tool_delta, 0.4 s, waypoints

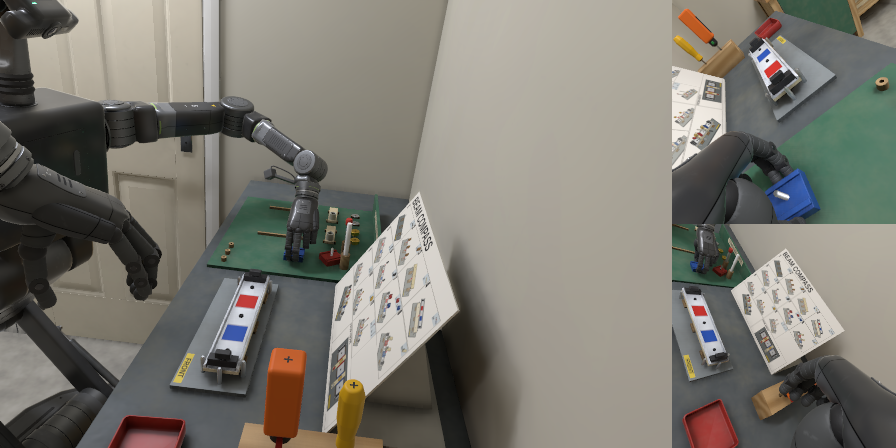R -218 281 387, 0 100 0, 84 0 54, 64, tips 14 7 124, 21 86 126, 4 87 126, -13 87 122, -27 89 109. L -44 566 1004, 0 100 0, 5 0 100, 39, tips 15 -19 125, 24 -72 126, 6 -73 125, -10 -40 63, -21 -39 57. Base. Camera 593, 5 43 90, 99 -11 0

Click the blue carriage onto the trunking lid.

R500500500500500500501t500500500i500501500m500500500r500501500l500500500 L499480470500501501485t501483496i499511498m500509498r500500496l500499497 B500500500
